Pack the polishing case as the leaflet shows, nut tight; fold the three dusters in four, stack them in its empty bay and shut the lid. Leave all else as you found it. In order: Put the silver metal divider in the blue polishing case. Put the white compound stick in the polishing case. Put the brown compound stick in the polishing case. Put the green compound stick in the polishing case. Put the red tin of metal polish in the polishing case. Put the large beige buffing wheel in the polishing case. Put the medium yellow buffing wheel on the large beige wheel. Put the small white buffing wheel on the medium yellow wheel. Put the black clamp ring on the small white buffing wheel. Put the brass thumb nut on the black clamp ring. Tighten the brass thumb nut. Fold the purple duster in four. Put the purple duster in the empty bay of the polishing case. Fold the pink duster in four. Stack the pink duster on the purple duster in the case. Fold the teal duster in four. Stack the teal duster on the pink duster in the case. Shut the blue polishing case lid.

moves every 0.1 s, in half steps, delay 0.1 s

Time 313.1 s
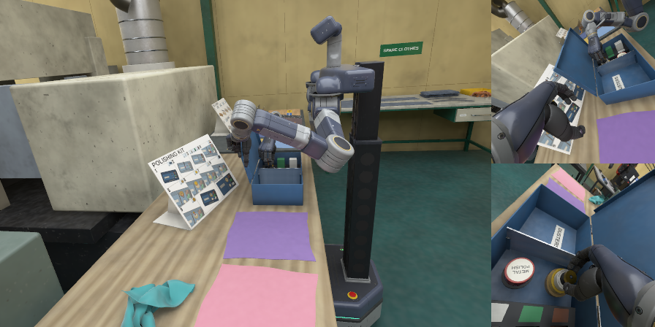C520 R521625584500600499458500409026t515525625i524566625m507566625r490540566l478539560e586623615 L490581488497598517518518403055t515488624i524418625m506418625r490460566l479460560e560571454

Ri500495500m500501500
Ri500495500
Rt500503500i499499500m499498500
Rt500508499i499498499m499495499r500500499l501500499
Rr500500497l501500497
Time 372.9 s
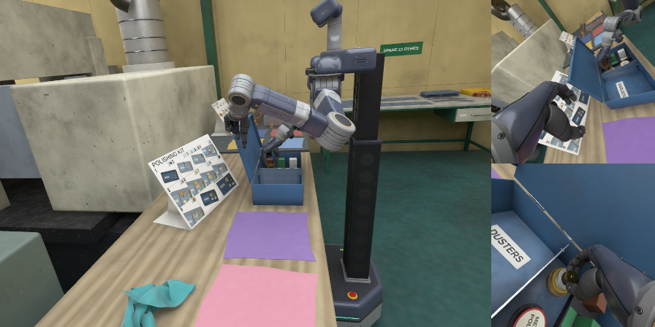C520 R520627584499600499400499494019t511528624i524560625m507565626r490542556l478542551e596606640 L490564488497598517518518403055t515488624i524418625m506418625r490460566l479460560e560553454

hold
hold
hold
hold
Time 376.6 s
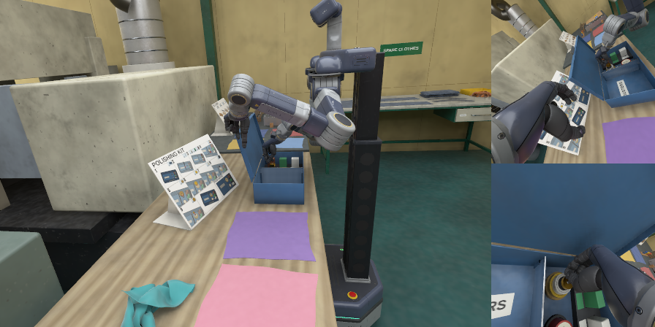C520 R521621586500600501423500563000t527550619i525555626m505537616r490543556l478542551e591606618 L490564488497598517518518403055t515488624i524418625m506418625r490460566l479460560e560553454

R504486504t493519489i494479491m500502503r500500499l500501499
Rt492512493i496483493m501505504r500501498l500501498
Rt491504497i497487496m501507505
Rt490496500i499492498m501509506r499501498l500501498
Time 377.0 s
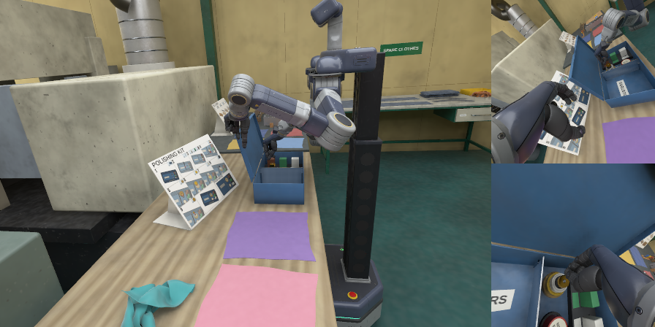C520 R522617586500600500420500561000t527549620i523555627m504537618r490544555l478542550e591606617 L490564488497598517518518403055t515488624i524418625m506418625r490460566l479460560e560553454

Rt491491502i501496499m501509506r499500500l500501500
Rr500499502l501499502 B499504500
Rr500498504l501498504 B496510500
Rt498499500i500499500m500501500r500498505l501498504 B494517500
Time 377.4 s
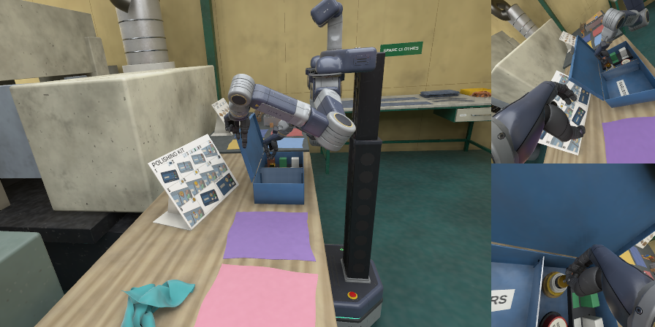C520 R522617586500600500420500561000t518541621i523552626m506547624r490544554l478543549e591606617 L490564488497598517518518403055t515488624i524418625m506418625r490460566l479460560e560553453

Rt500514494i498492497m499494496r500499504l501498504 B492524500
Rt502527486i496485493m499488492r500500502l501499502 B489530500
Rt504531482i495482491m499485490r500501499l500500499 B487535500
Rt499492503i504502501m501505503r500499507l500499506 B486541500
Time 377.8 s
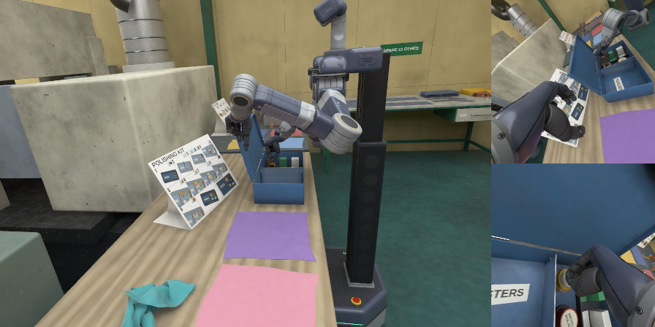C520 R524617576500600500420500561000t516544620i520551626m505546623r490542560l479540554e593606606 L492564477497598517518517403055t515488624i524418625m506418625r490460566l479460560e562553443

Rt500491502m501506503r500498507 B484546500
Rt498490503i499502501 B482550500
B481553500
Rt499496501 B480556499
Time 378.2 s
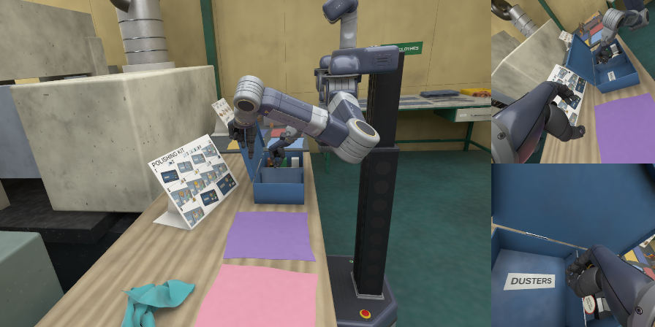C520 R527617555500600500420500561000t516538622i524553627m506549625r490540566l478539560e597606586 L495564457497598517518518403055t515488624i524418625m506418625r490460566l479460560e565553423

Ri500499500 B479559499
Rt500499501 B479561500
B479562500
Rt500496501i500499500 B478562500
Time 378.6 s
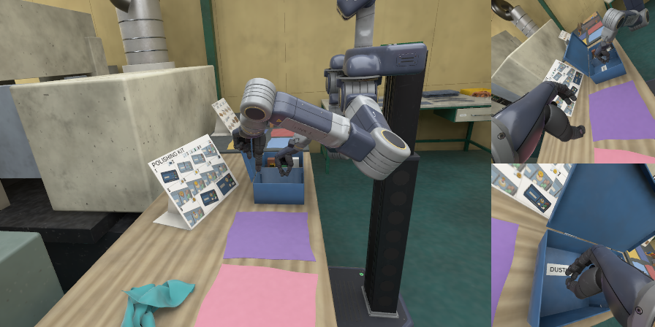C520 R532617528500600500421500561002t515535623i523552626m506551625r490540566l478539560e601606559 L500564430497598517518518403055t515488624i524418625m506418625r490460566l479460560e569553396

Rt501511496i498492497m500493497r500500498l501500498 B478561500
Rt503526489i496485493m499486492r500500497l501500497 B479560500
Rt505534482i495482490m498483489r500500497 B480558499
Rt504526487i498488493m498489493r500500497l501500497 B480555499
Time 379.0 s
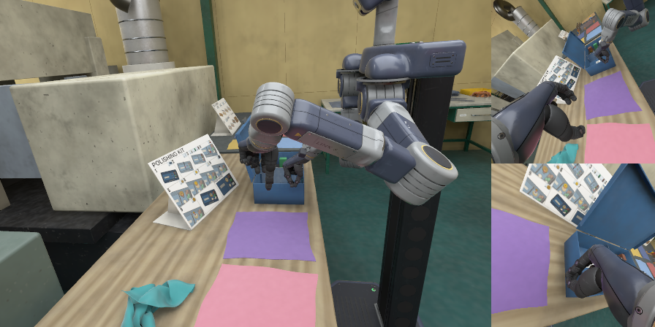C520 R536617500500600500421500561000t515538622i521546624m506546623r490540565l479539558e606606531 L504564401497598517518518403055t515488624i524418625m506418625r490460566l479460560e574553368

Rt503518492i500492495m499494496r500500497 B482551500
Rt501508497i499496498m499498499r500500497l501500498 B483548500
Rt499499500i501500500m499502501r500500497l500500498 B485543500
Rt499494501i502502501m498505502r500500497l500500498 B487538500
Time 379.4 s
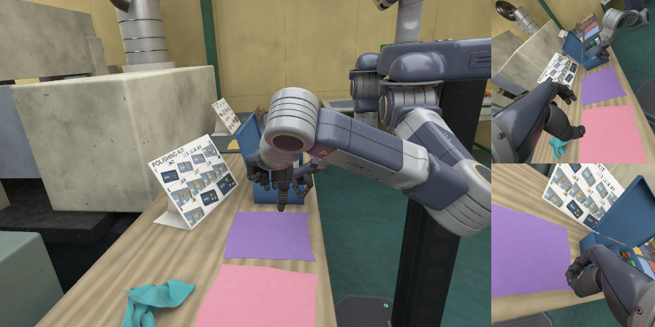C520 R540617476500600500421500561000t516541621i522549624m507545623r490540561l479539555e610606507 L508564378497598517518518403055t515488624i524418625m506418625r490460566l479460560e578553344

Rr500501497l500500498 B489532500
Rm500503501r500501499l500501499 L502498506 B490526500
Rt500506499i499497499m500497499r500502501l500501500 B493520500
Rt502521492i497489495m500490494l500501501 B495514500
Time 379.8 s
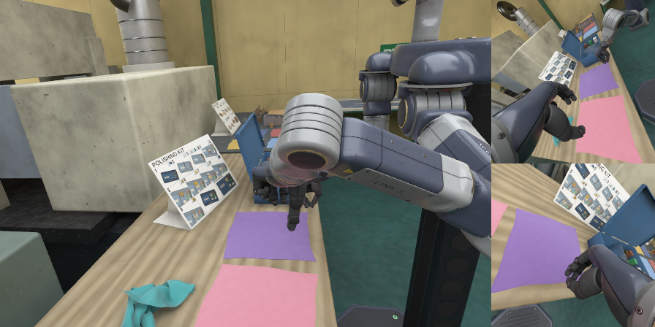C520 R543617461500600500421500561000t515536622i524550625m505550625r490540558l479540553e612606492 L510564362497598518518518403055t515488624i524418625m506418625r490460566l479460560e580553329

Rt504532484i495483491m499484490r499502500l500501500 B498507500
Rt503525487i496487493m499488492r500501497l500501498
Rt502514493i497492496m499493496
Rt501505498i499495498m499497499r500501497l500501498
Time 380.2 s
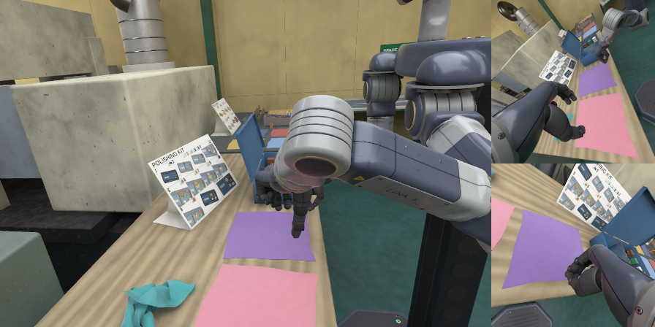C520 R543617457500600500421500561000t515544620i523548624m506546623r490542558l478541553e613606488 L511564359497598517518518403055t515488624i524418625m506418625r490460566l479460560e581553325

Rt500497501i501499500m499501501r500501498l500501498
Rt499491502i501502501m501504502r499501498
Ri501502501r499500500l501500500
Rr500499503l501499502
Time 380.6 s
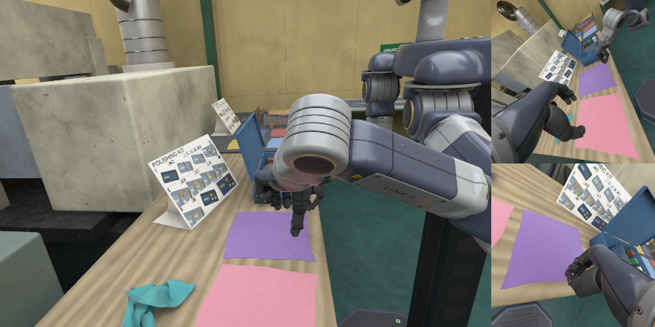C520 R543617457500600500421500561000t515541621i523550625m505547624r490543555l478542550e613606488 L511564359497598517518518403055t515488624i524418625m506418625r490460566l479460560e581553325

Rt500505499i499497499m500497499r500499504l501498504
Rt503521492i497489495m499490494
Rt504528487i495484492m499487492r500500501l500500501
Rt503521490i497491496m500490494
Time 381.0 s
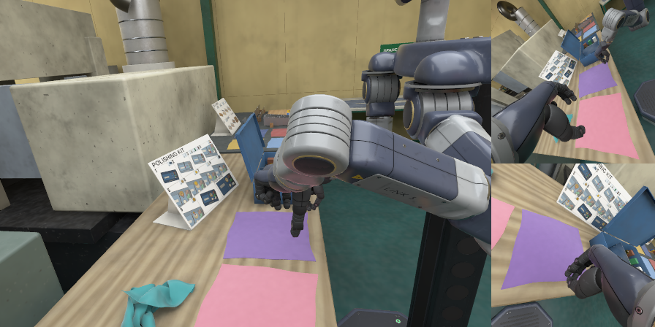C520 R543617457500600500421500561000t515540621i523548625m504547624r490542559l479540553e613606488 L511564359497598517518518403055t515488624i524418625m506418625r490460566l479460560e581553325

Rt501504499i501506502m501500499r500498504l501500501
Rt499479506i503533505m500527507r500497528l503494514
Rt496449504i502550501m499550506r497525558l501503541
Rt495445503i498545499m498557503r494559557l496536553
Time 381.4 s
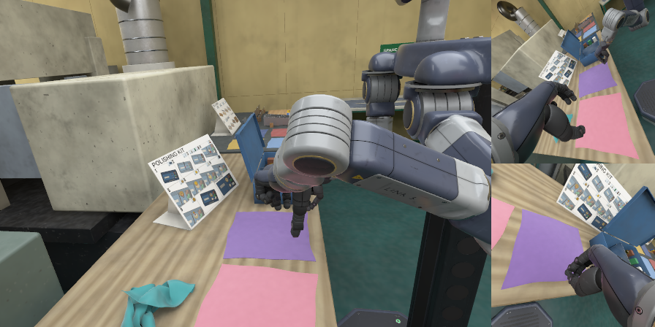C520 R543617457500600500421500561000t516544620i525556627m505549623r490538566l480539557e613606488 L511564359497598517518518403055t515488624i524418625m506418625r490460566l479460560e581553325

Rt500460498i496529495r497567534l491567535
Ri496514496r500546507l493561509
Rt502494498i498507498m500506498r502515498l496530495
Rr501505499l499510495
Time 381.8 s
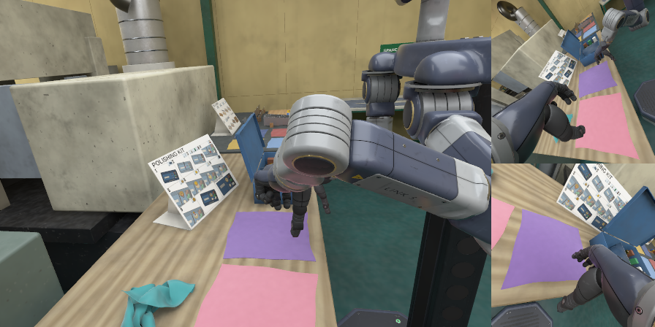C520 R543617457500600500421500561096t514489623i523603625m503605627r486602623l473594607e613606488 L511564359497598517518518403055t515488624i524418625m506418625r490460566l479460560e581553325

Lt500501500i500498501m500499500
Lt500507501i499492502m500495501r500500503l500501501
Rt501501501i499499500m500499500l499504498 Lt500515500i498487501m499487501r499497528l501503515
Lt500520499i498481499m498480501r497469552l499489539
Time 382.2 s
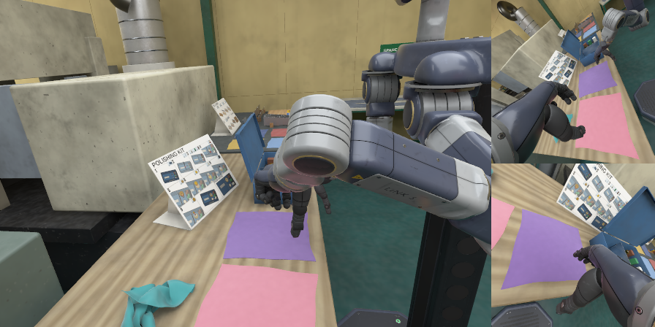C520 R543617457500600500421500561096t514487622i522606624m504607626r487606622l472601604e613606488 L511564359497598517518518403059t515490625i524415626m506417625r490460567l479461560e581553325

Rt501501501 Lt500518498i498487499m498481500r497442550l494457546
Li499490498r499442528l493436528
Lr500460505l493448506
Lm500498499r501483498l499476495
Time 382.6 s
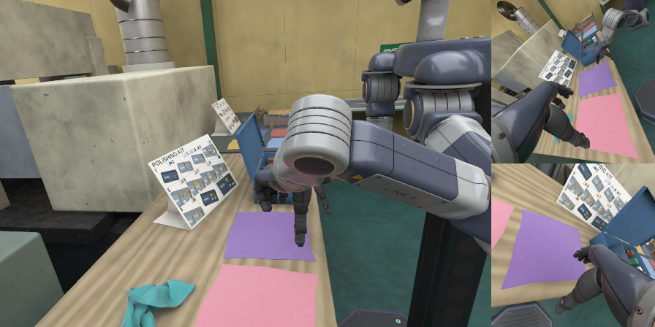C520 R543617457500600500421500561096t515488623i521605624m504606626r487607622l472604602e613606488 L511564359497598517518518403096t515511623i521397625m504395626r487411623l474425610e581553325

Lr500492499l500491495
Ll500495497
R502504500 L504504502
R502518502e500518498 L504518502e500518500
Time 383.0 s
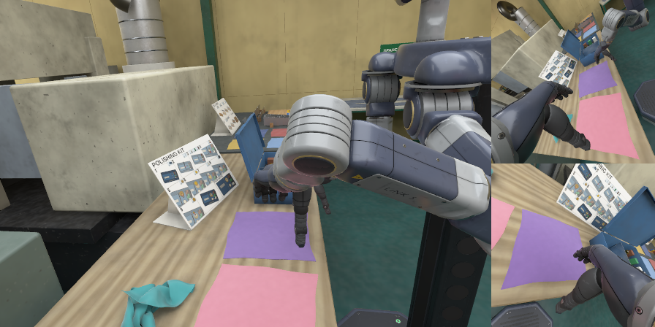C520 R543617457500600500421500561096t515488623i521605624m504606626r487607622l472604602e613606488 L511564359497598517518518403096t515512623i521395624m504394625r488393622l472398603e581553325

R502534502e500536498 L502534502l500499500e498536500
R502546502e500544502 L502544500e498546500
R502550500e500542504 L502548500e500546502
R502546500e500542502 L502546502e500544500
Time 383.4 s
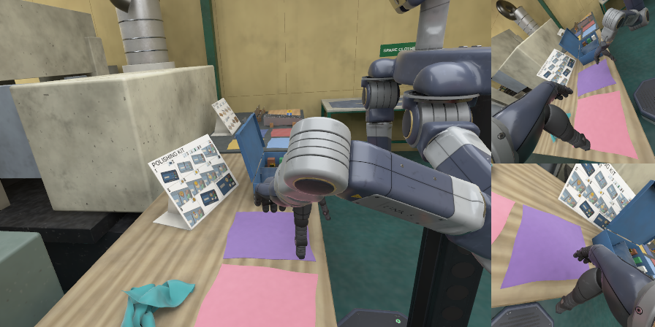C520 R543624457500600500421500561096t515488623i521605624m504606626r487607622l472604602e613612488 L511571359497598517518518403096t515512623i521395624m504394625r488393622l472395602e581560325

R504540502e500542498 L504540502e500542500
R504534502e498542494 L504532502e498538500
R502522502e499534490 L502520502e496526498
L502506502
